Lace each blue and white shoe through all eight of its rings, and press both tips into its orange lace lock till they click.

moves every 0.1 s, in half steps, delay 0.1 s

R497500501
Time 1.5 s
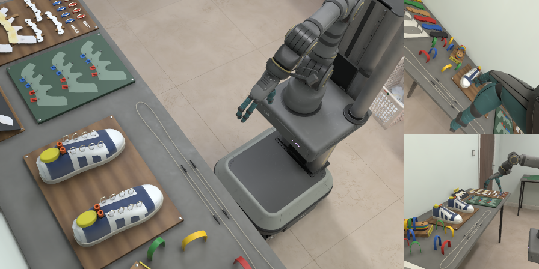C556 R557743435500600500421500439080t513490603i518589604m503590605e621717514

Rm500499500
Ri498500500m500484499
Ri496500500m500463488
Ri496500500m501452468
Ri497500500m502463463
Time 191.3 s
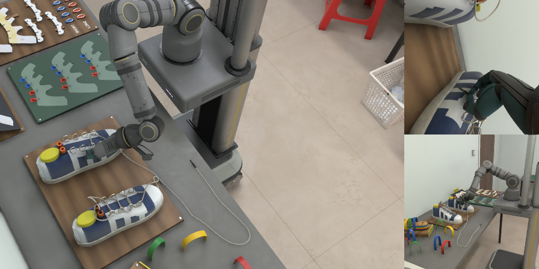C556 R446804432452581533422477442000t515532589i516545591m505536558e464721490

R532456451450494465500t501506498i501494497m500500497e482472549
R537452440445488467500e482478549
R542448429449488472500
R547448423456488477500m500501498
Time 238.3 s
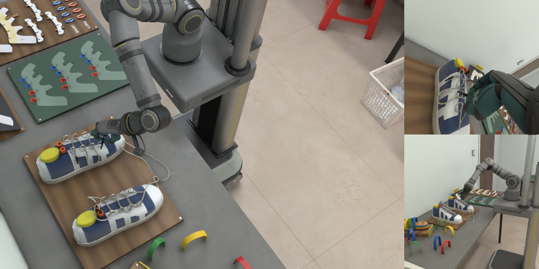C556 R453789435475597507406474523000t514531590i516545592m505537556e464716494

R483482508471580486500e512490493
R480486510471580486500e503498499
R476486513471580486500i501497498m500500499
R474488514471580486500
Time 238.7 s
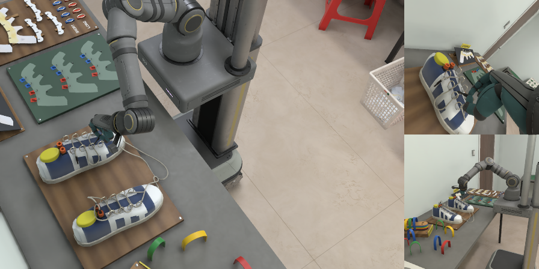C556 R451786435485599498427490567000t514531590i516545592m505537556e466715493

R476490513472580485500
R479494512470580484500
R481496511469580486500
R485498508469584486500
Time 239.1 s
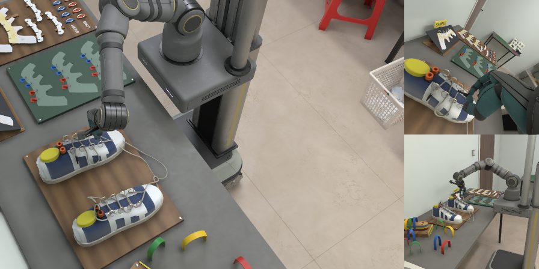C556 R447784437490599487467509594000t514531590i516545592m505537555e463716495

R489502508470588484500
R494508508468594478500e464516543
R494514508466598478500e460516556
R497520507467598476500
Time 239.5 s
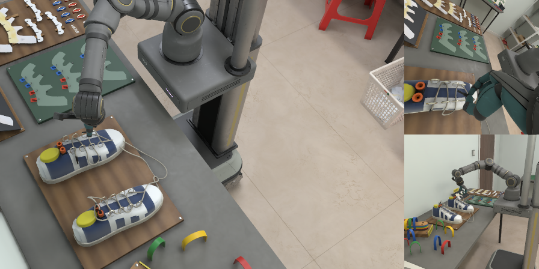C556 R445784438489596474519527594000t514531590i516545592m505537555e458718500

R497524505470592479500
R498528504475574482500
R496530503482554487500i501496497
R496540500490530493500i500497498m500500499
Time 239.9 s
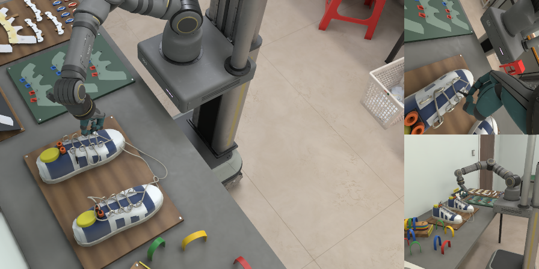C556 R444788438484592464568536564000t514531590i516545592m505537555e453719511

R496546500
R496538498m500500501
Rm500500501
hold
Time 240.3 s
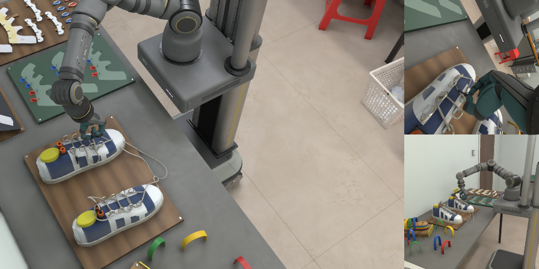C556 R444795438482591463577537552000t514531590i516545592m505537554e451722513

hold
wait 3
R501506498520512514500
R502514496537522524500
R499516497545526530500
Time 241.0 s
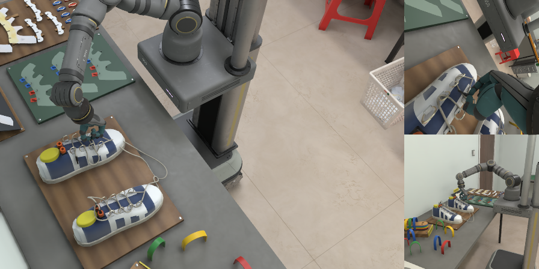C556 R443796438480592465577537552000t514531590i516545592m505537555e451722512

R494514504538522527500
R489510515525514518500
R486508520516508512500
R484508521512506508500
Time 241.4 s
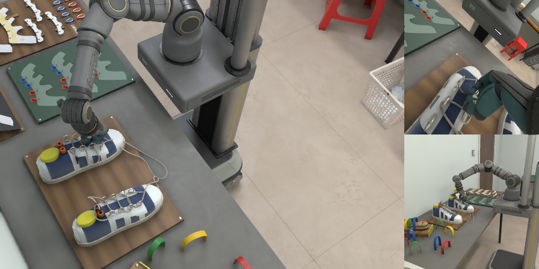C556 R442799439462592490578537550000t514531590i516545592m505537555e455722501

R485510517510504507500
R487512514508504506500
R490510511507504503500t501502500i501498499
Rt500501500i500499500
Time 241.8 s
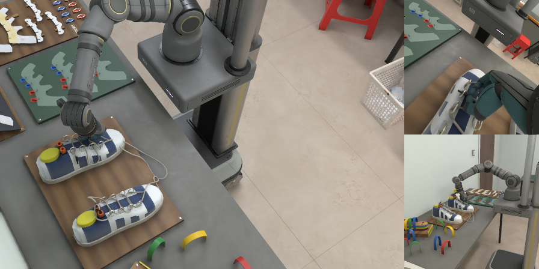C556 R440801442458591497578537550000t514531590i516545592m505537555e456723500

Rt500499500i500501500
R499500502t500498500
Rt500497500i500502500
Rt500496500i499506500m500500501
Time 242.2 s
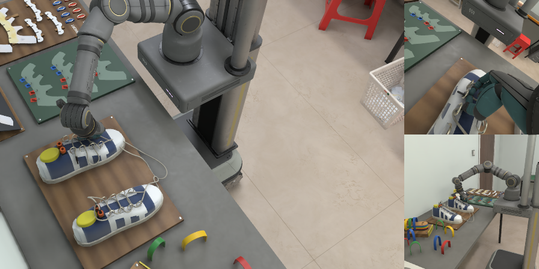C556 R439802443457590500578537550000t514530591i516545592m505537555e456723499

Ri499506500m500499504
Rt500499500m500500505
Rm500500505
Rm500500502
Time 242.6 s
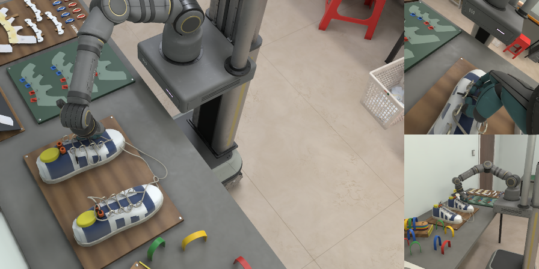C556 R439802443457590500578537550004t514527591i515551592m505536559e456723499

R500498500m500500502
R505486503498498499500
R511474505493496497500
R510468511475486484500m500500501
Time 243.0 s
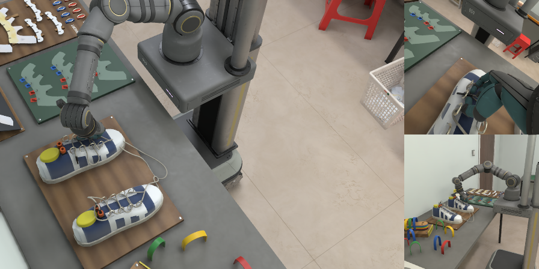C556 R439802443457591500578537550004t514527591i515552592m505536561e456723499

R506470516456476471500
R498478519441468461500
R493484519434466456500
R486492524433466455500
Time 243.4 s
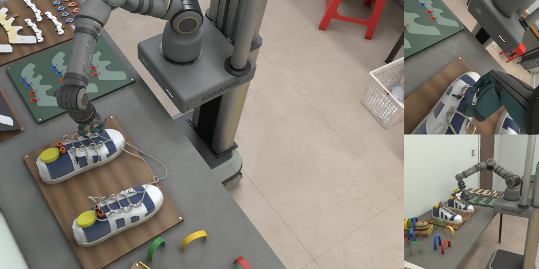C556 R441797444472593476577537552004t514527591i515552592m505536562e453719512

R477500529436470457500
R471516528442474464500
R472528522452478471500
R481526513469486481500
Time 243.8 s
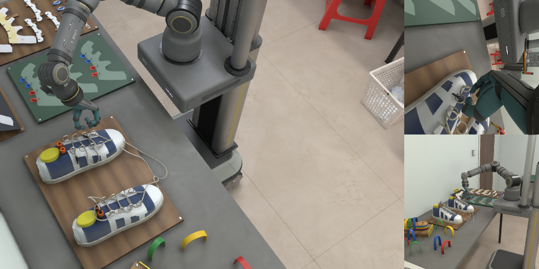C556 R439796448502580440577537552004t514527591i515552592m505536562e446727530

R490516507
hold
hold
hold
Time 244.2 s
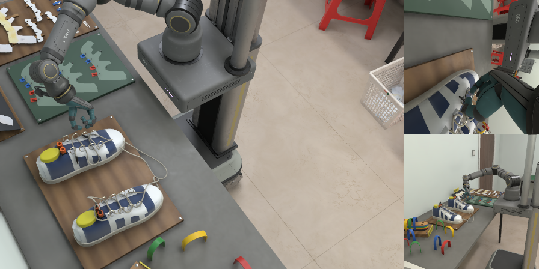C556 R437799449513571431577537552004t514527591i515552592m505536562e444734535

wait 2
R493510492507478503500
R489520486514460509500
R491526481514460509500
R498524481t500503500i500497500
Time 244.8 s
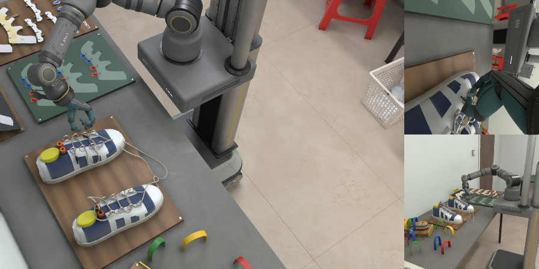C556 R436801448518573434571537560004t514527591i515552592m505536562e444735530

Rt500505500i500495500
Ri501495500
Rt500504500i501495500
Ri501495500
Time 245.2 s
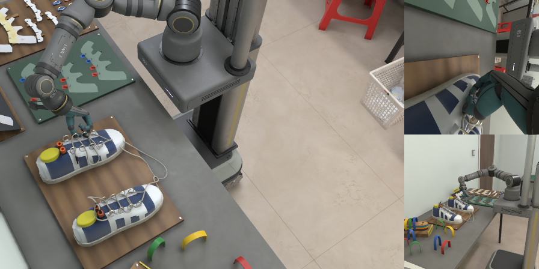C556 R436804446522576439564536568000t515531591i515548592m505536562e443737524

Rt500503500i501495500
Rt500499499i500499499
Rt500502498i500498498m500500499
R500502500t500503497i500497497m500500498
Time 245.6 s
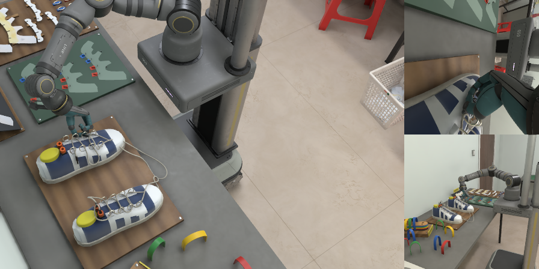C556 R436804446522576439564536568000t515532591i516544592m505536562e443737524

R497504507500506496500m500500497
R493506514497512492500t500503499
R492510518495520487500i501496498m500500497
R493514519493522486500t501504499
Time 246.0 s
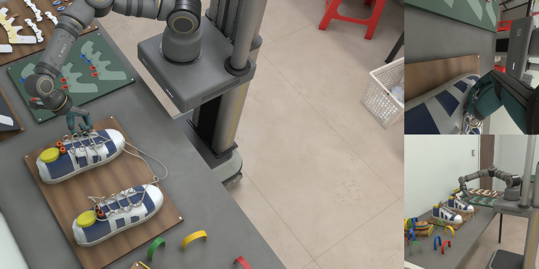C556 R436804447522575438566535566000t515533590i516544591m506537560e443738525

R494518517495522487500t501505498i501495498m500500497e495532535
R496520514495518487500t500504498i500496498
R497514507497514492500t500501499i500499499m500500501
R498506504t500499500i500500499
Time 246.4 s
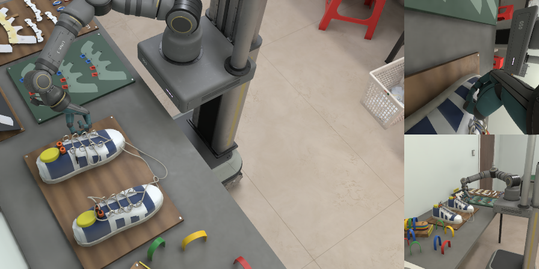C556 R435807449520572433577531556000t515532590i516544592m506537557e442742531

Rt500498500i500501500
Rt500497500i500502500
Rt500497500i500503500
R500500500t500496500i499506500m500500502
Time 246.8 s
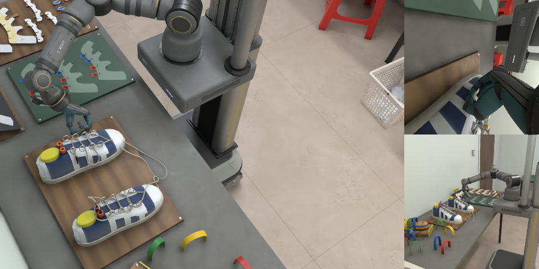C556 R434808450519571432579530553000t515531590i516545591m506537558e442743532

Ri499506500
Rm500500503
hold
R499498502
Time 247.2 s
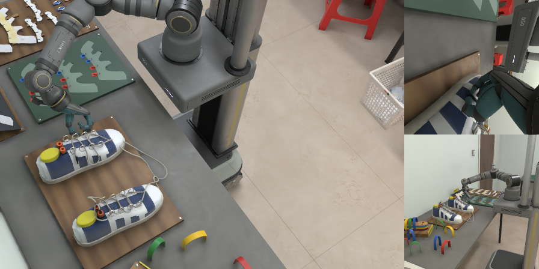C556 R434808450519571432579530553004t515527590i515551591m506536560e442743532

R498488508
R499478513m500500501
R505468504
R511466490
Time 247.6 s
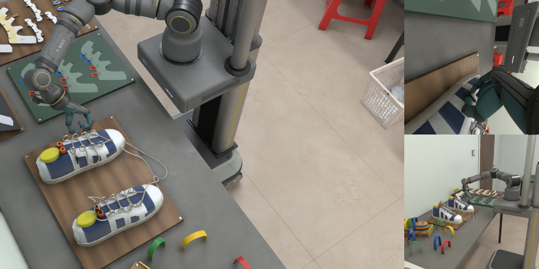C556 R434807451519571432579530553005t515527590i515552591m506537562e442742533

R511474485
hold
hold
hold
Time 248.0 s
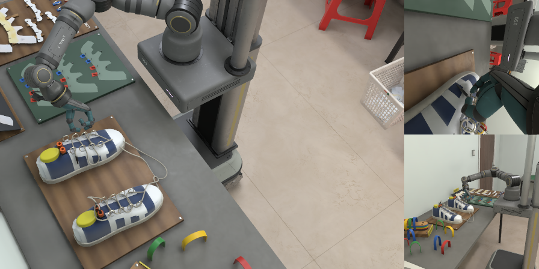C556 R436802449519571432579530553005t515527590i515552591m506536562e443740533

hold
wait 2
R503512504495512478500e494554513
R505522504493522459500
R504528500493522459500
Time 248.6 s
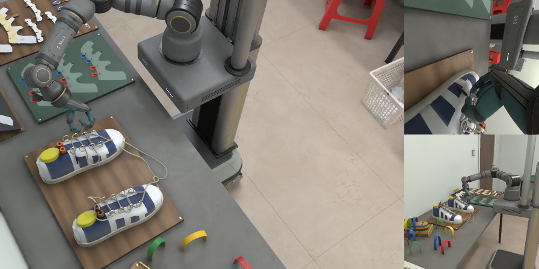C556 R436803449521569431582526550005t515527590i515552591m506536562e443741533

R503520493t500502500i500497500
R504512491t500505500i501495500e501534498
hold
R501502498i501496500
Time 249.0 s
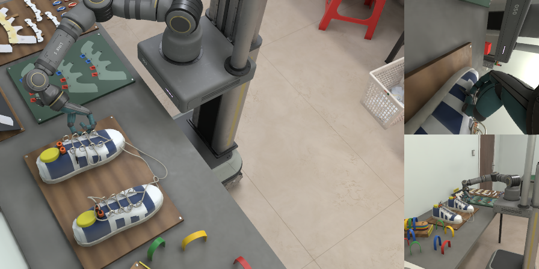C556 R437806449525564427589515544001t515529590i515549591m506536562e442752535

Rt500503500i500496500
Ri499501501
Rt500499499i499500500
Rt500502498i500498499m500500498
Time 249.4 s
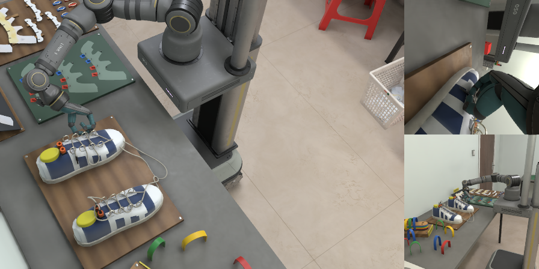C556 R437806449525564427589515543000t515532591i516546591m506536562e442754535

R501498498503498504500m500500497
R495488502521494516500i501497499
R488478507542490533500t501503499m500500497
R481466517558492545500t501504499i501496499m500500497
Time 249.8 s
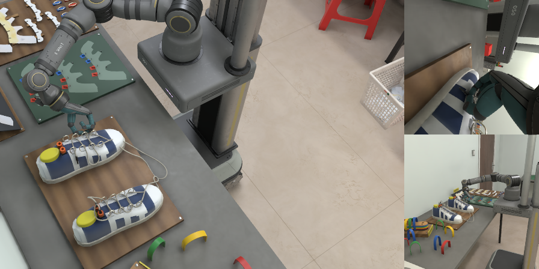C556 R437806449524567430588516545000t514532590i516546591m506537560e442752534

R476460528563496549500t501504498i501496498
R467452542560504546500t500505498i500495497m500500497
R460450556555510543500t501506497i501494496
R452448570547512537500m500500497
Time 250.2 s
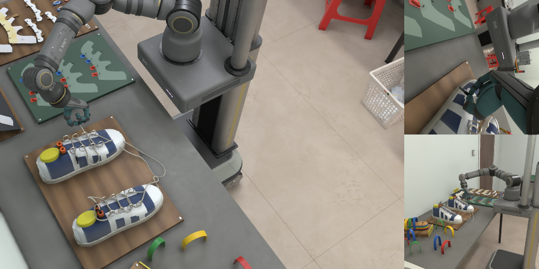C556 R432801454504591458581522554000t515532590i516545591m506537557e443736526

R446448578538512531500
R439446588529510523500
R435446596523506517500m500501499
R433448601516504512500
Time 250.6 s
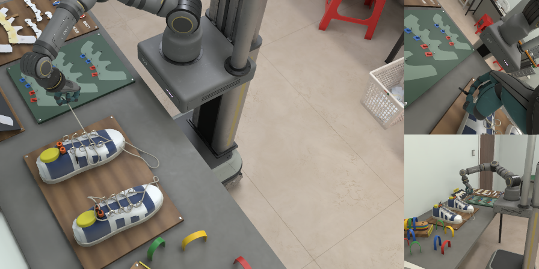C556 R421791469481597483580525554000t515532590i517545591m506537554e447725527

R434450604513504510500
R437454596508504506500e512484541
R444458586505502504500e508490535
R453464571
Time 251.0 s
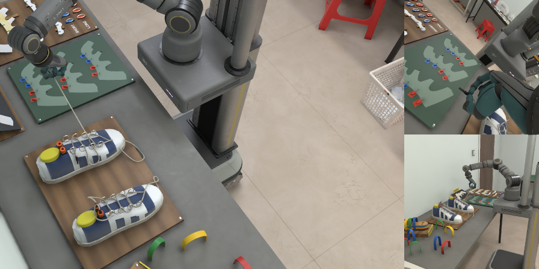C556 R410782486475596490580526554000t515532590i517545591m506538553e450720534

R461470559502500501500
R476480537
hold
hold
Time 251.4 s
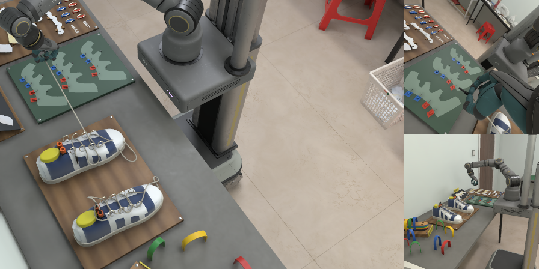C556 R403777496475596491580526554000t515532590i517545591m506538553e451719538

hold
hold
R517498483503480504500
R537494469504458506500
R557490449507434510500
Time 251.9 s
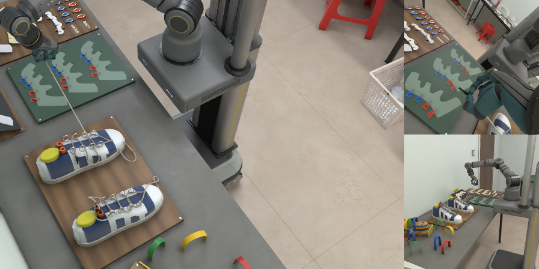C556 R404777495475596491579526556000t515532590i517545591m506538553e451718538

R567488441507422510500
R570488436507414512500e521466492
R569490433508412511500
R562494434513414510500
